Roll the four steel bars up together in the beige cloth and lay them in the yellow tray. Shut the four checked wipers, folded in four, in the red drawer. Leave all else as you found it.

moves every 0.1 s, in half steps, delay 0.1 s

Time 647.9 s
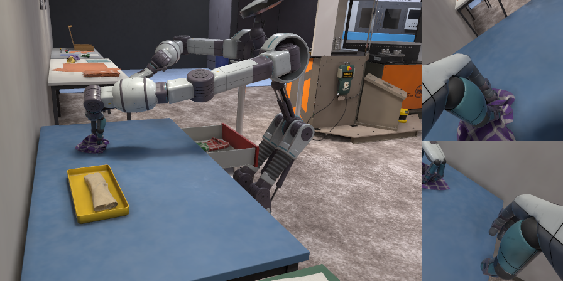C520 R404619730487599495408486464050t521523653i530593654m506594654e458555856 L378647639500600500540500408000t520457654i530437655m506436654e492579631

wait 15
L500496500
L500488500
L499484498
L500482500
L501480502
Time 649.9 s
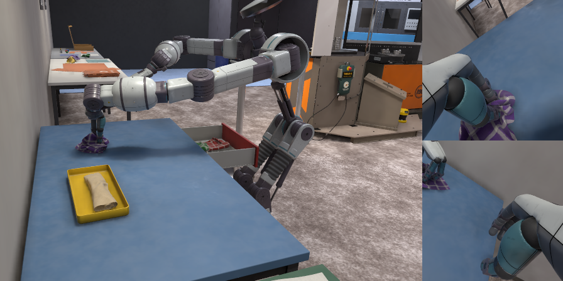C520 R404619730487599495408486464050t521523653i530593654m506594654e458555856 L378645639500600500540500408000t520457654i530437655m506436654e493578630

L501476502
L500474500
L500472500
L500470500
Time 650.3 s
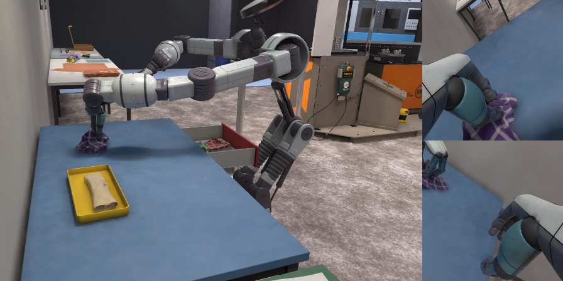C520 R404619730487599495408486464050t521523653i530593654m506594654e458555856 L378640639500600500540500408000t520457654i530437655m506436654e493576628

L499472498
L499482498
hold
hold
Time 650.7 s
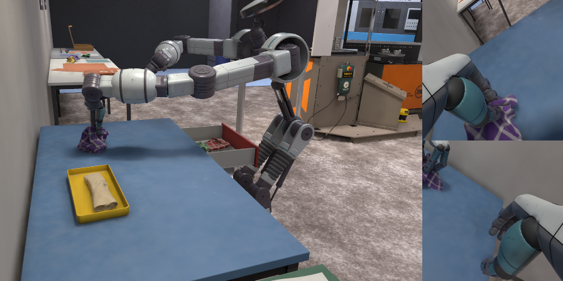C520 R404619730487599495408486464050t521523653i530593654m506594654e458555856 L378635639500600500540500408000t520457654i530437655m506436654e493574627

hold
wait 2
L500502500
hold
hold
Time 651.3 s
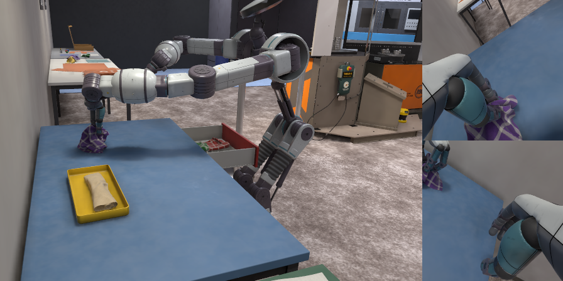C520 R404619730487599495408486464050t521523653i530593654m506594654e458555856 L378635639500600500540500408000t520457654i530437655m506436654e493574627

hold
L501474502
L503448501500498500500
L505434502500496500500
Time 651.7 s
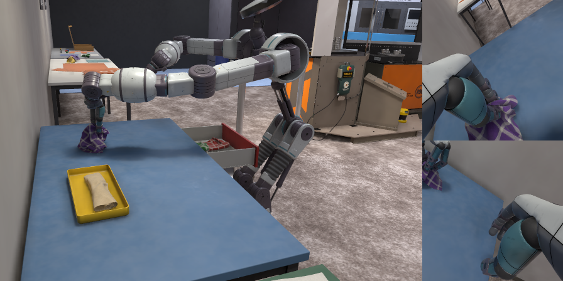C520 R404619730487599495408486464050t521523653i530593654m506594654e458555856 L378630639500600500540500408000t520457654i530437655m506436654e494572625

L505440502500496500500e512472474
L503438501500496500500
L504438503
L504438503500498500500
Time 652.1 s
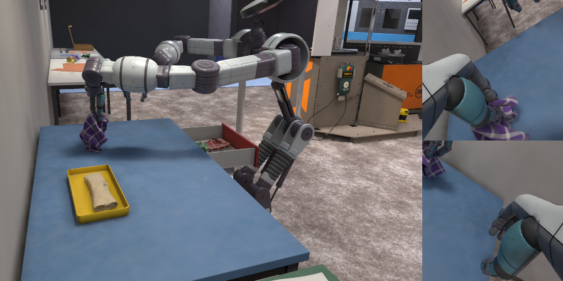C520 R404619730487599495408486464050t521523653i530593654m506594654e458555856 L379615640500600500543500410000t520457654i530437655m506436654e496566621

L503438501500496500500
L505436502502492499500
L508432503502490499500e516468477
L510430502500490500500e517464474
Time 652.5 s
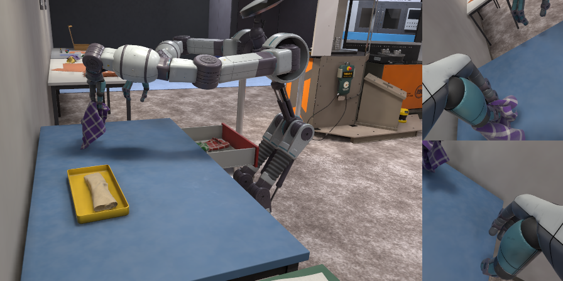C520 R404619730487599495408486464050t521523653i530593654m506594654e458555856 L380601640500600500548500412000t520457654i530437655m506436654e498560617

L508428503500488500500e514464478
L508430503500488500500
L507428501500488500500
L508430503502490499500
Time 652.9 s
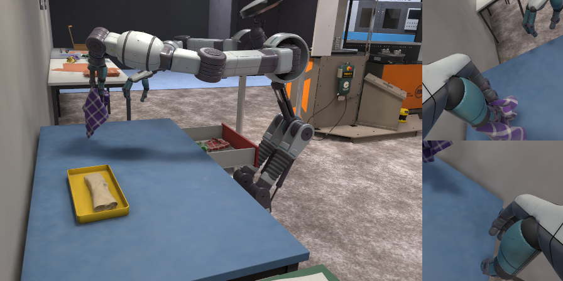C520 R404619730487599495408486464050t521523653i530593654m506594654e458555856 L382587641500600500555500417000t520457654i530437655m506436654e501553613

L508434503502490499500
L505460502500492500500
L502486499
L500500500
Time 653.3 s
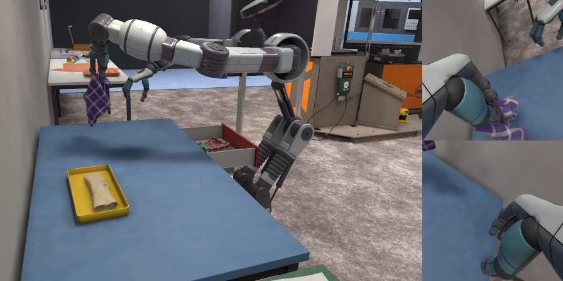C520 R404619730487599495408486464050t521523653i530593654m506594654e458555856 L383578641500600500560500420000t520457654i530437655m506436654e503549611

hold
hold
hold
hold
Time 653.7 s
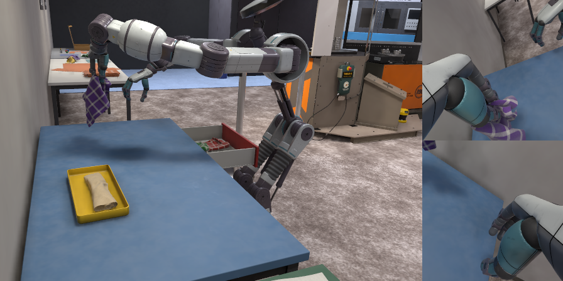C520 R404619730487599495408486464050t521523653i530593654m506594654e458555856 L383578641500600500559500420000t520457654i530437655m506436654e503549611

hold
hold
hold
hold
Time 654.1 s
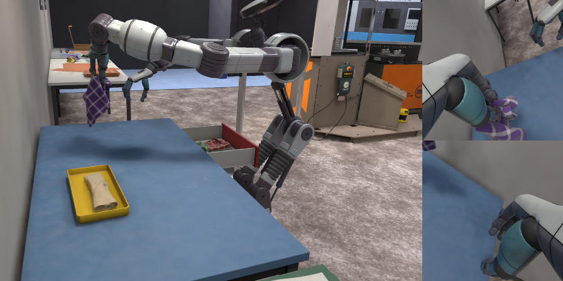C520 R404619730487599495408486464050t521523653i530593654m506594654e458555856 L383578641500600500559500420000t520457654i530437655m506436654e503549611

hold
hold
hold
hold
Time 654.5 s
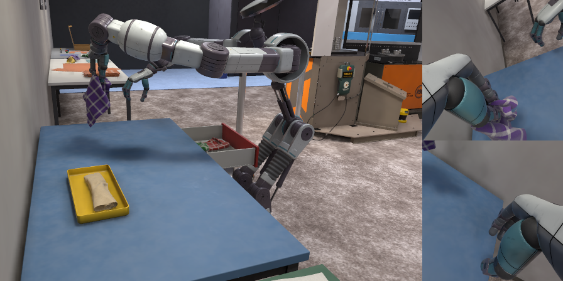C520 R404619730487599495408486464050t521523653i530593654m506594654e458555856 L383578641500600500559500420000t520457654i530437655m506436654e503549611

hold
hold
hold
hold
B498501500
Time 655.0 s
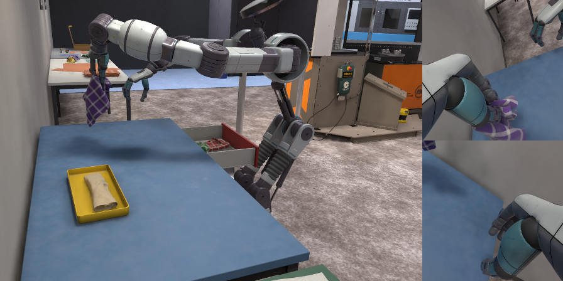C520 R404619730487599495408486464050t521523653i530593654m506594654e458555856 L383578641501600500559500420000t520457654i530437655m506436654e503549611

B494505500
B489510500
B482516500
B476521500
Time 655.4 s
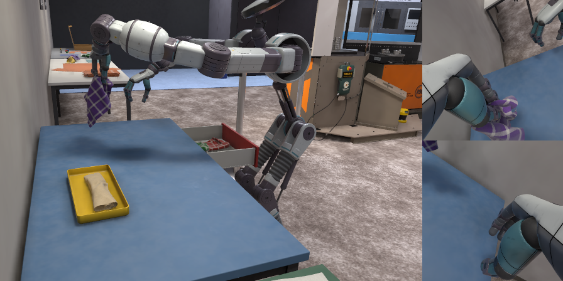C520 R409619728488599495408486464050t521523653i530593654m506594654e463555854 L388579640501600500559500420000t520457654i530437655m506436654e508549609

B471526500
B467530500
B464533500
B462534500
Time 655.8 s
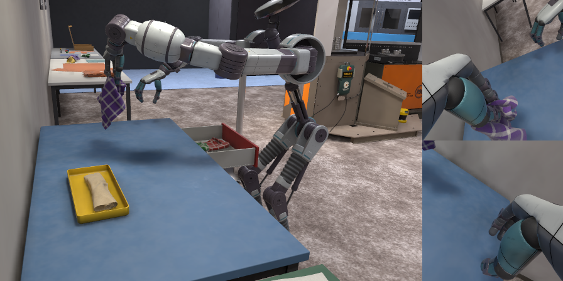C520 R427619721487599495408486464050t521523653i530593654m506594654e481555847 L406578633501600500559500420000t520457654i530437655m506436654e526549602

B460535500
B459536500
B460536500
B461535500
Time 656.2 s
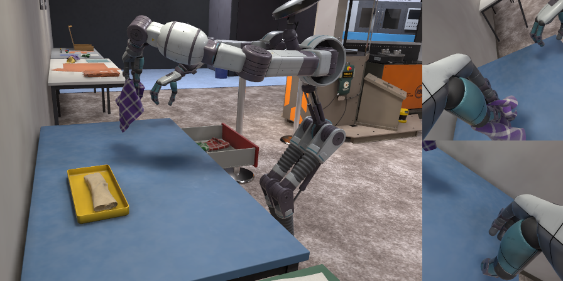C520 R450619713487599495408486464050t521523653i530593654m506594654e503555839 L428578625500600500559500420000t520457654i530437655m506436654e548549594

B464532500
B467529500
B471526500
B476521500
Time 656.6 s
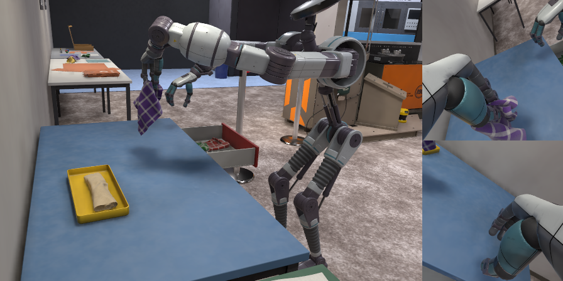C520 R468619706487599495408486464050t521523653i530593654m506594654e521555832 L447578617500600500559500420000t520457654i530437655m506436654e566549587

B482516500
B488511500
B494506500
hold
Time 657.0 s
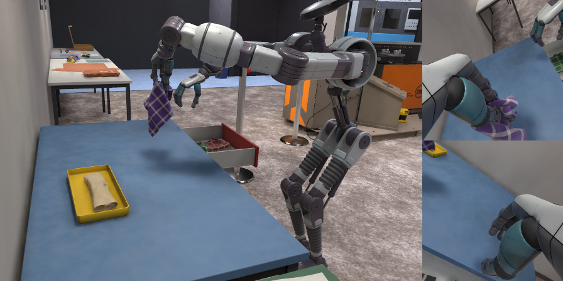C520 R476618703487599495408486464050t521523653i530593654m506594654e528555829 L454578615500600500559500420000t520457654i530437655m506436654e574549584

hold
hold
hold
hold
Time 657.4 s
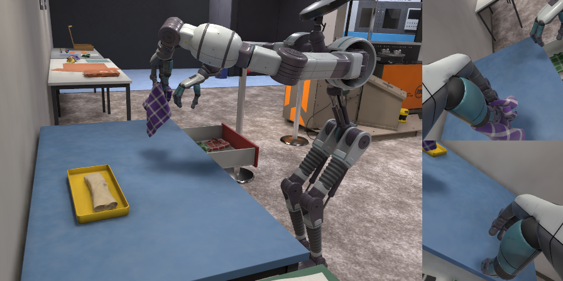C520 R475619703487599495408486464050t521523653i530593654m506594654e528555829 L453578615501600500559500420000t520457654i530437655m506436654e573549585

hold
hold
hold
hold
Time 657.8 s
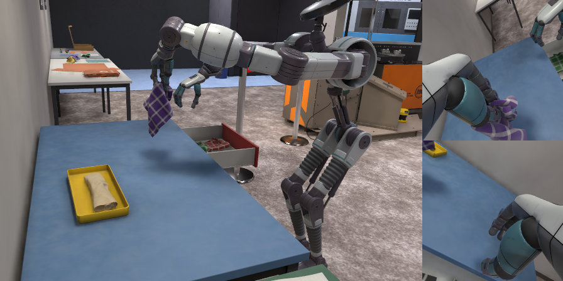C520 R475619703487599495408486464050t521523653i530593654m506594654e528555829 L453578615500600500559500420000t520457654i530437655m506436654e573549585

hold
hold
hold
hold
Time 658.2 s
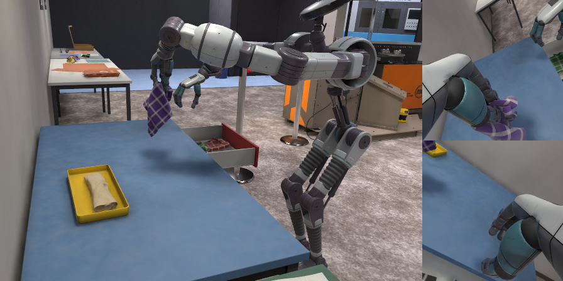C520 R475619703487599495408486464050t521523653i530593654m506594654e528555829 L453578615500600500559500420000t520457654i530437655m506436654e573549585

hold
hold
hold
hold
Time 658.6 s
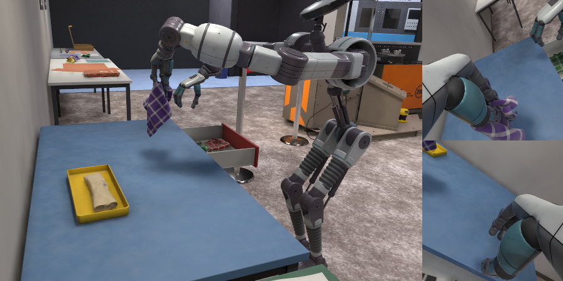C520 R475619703487599495408486464050t521523653i530593654m506594654e528555829 L453578615500600500559500420000t520457654i530437655m506436654e573549585

hold
hold
R496494486486504498500t500502500i500499500m500499500
R491488471473506495500t500505500i500496500m500495500
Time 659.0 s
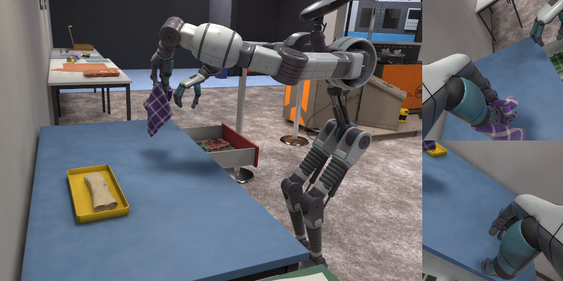C520 R475618702488599491407485466049t521523653i530593654m506593654e528556830 L453578615500600500559500420000t520457654i530437655m506436654e573549585

R488486466469508495500
R488486466469508495500i500499500m500499500
R489488468467508496500t501512498i500493499m500497499
R488486466467508496500t500499500i500501500m499500500e503518501
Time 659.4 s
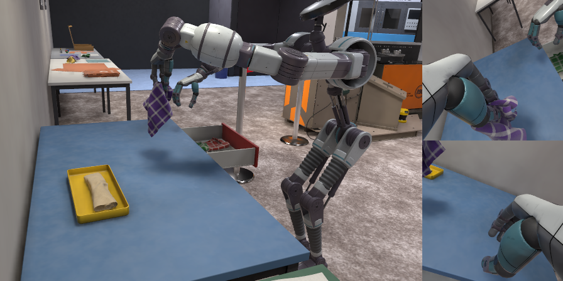C520 R472615693491595469405483475039t521530653i530588654m506589654e529559830 L453578615500600500559500420000t520457654i530437655m506436654e573549585

R491488467467508496500t500506499i500495499m500497499e501516497
R490488465468506498500t500495501i500502501m500500501e500516500
R490492465468506498500t500497501e500528496
R488490466467508496500e500530496
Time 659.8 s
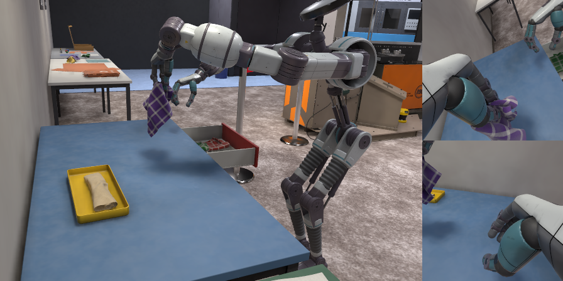C520 R470612685492585449403481485037t522530653i530588655m506588655e529564829 L454578615501600500559500420000t520457654i530437655m506436654e573549585

R488488466467508496500
R491490467469508495500
R490488465467508496500
R490490465467508496500
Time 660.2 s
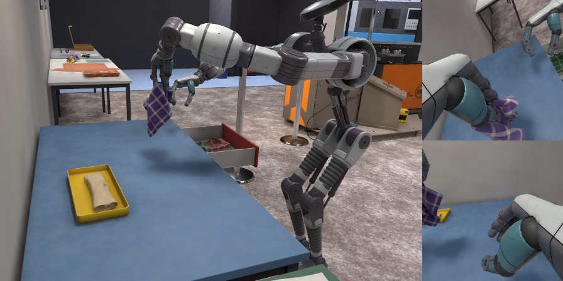C520 R468609675491569428401484496039t521528653i530588655m506588655e528570827 L453578615500600500559500420000t520457654i530437655m506436654e573549585

R492492464467508496500
R491492462467508496500
R489492463467508496500e498550477
R489492463467508496500e499552474
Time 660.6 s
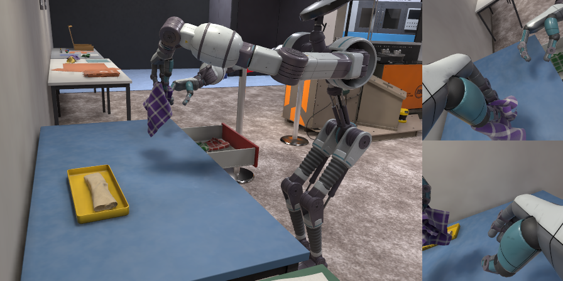C520 R466606668490553416401488504039t521528653i530588655m506588655e528581823 L453578615500600500559500420000t520457654i530437655m506436654e573549585

R491492462469508495500e500558471
R491494462469510495500e502568466
R491492462467510496500e506574462
R492492460467508496500
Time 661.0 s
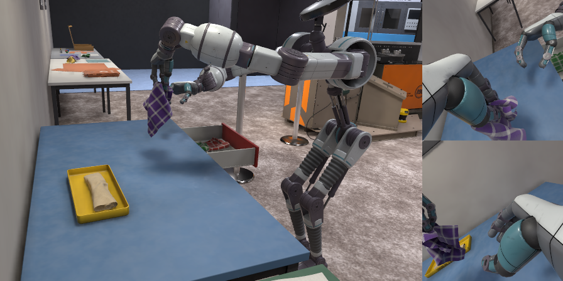C520 R464603659486533407401494513039t521528653i530588655m506588655e528594816 L453578615501600500559500420000t520457654i530437655m506436654e573549585

R492492460468508498500e516592450
R492494464470508497500e523602447
R494498478479506499500
R497498493491504500500
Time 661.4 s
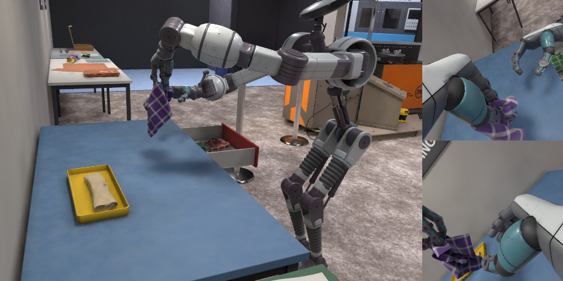C520 R462601652482514403402500518039t521528653i530588655m506588655e531610807 L453578615500600500559500420000t520457654i530437655m506436654e573549584

hold
hold
hold
hold
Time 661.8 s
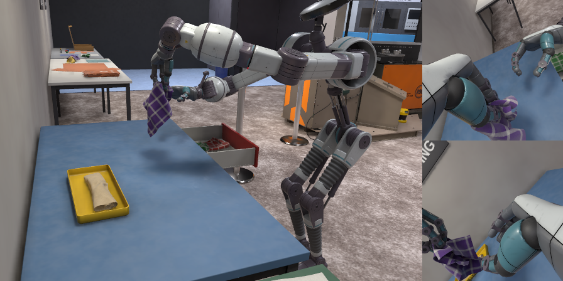C520 R462601652482514403402500518039t521528653i530588655m506588655e532611806 L453578615500600500559500420000t520457654i530437655m506436654e573549585

hold
hold
hold
hold
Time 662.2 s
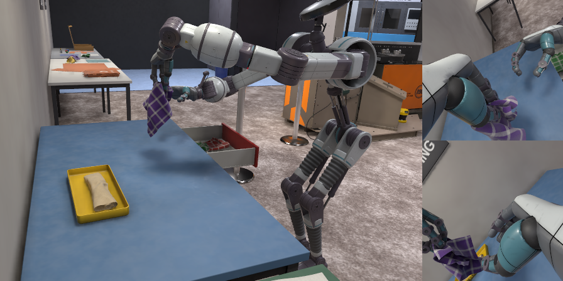C520 R462601652482514403402500519039t521528653i530588655m506588655e532611806 L453578615500600500559500420000t520457654i530437655m506436654e573549585

hold
hold
hold
hold
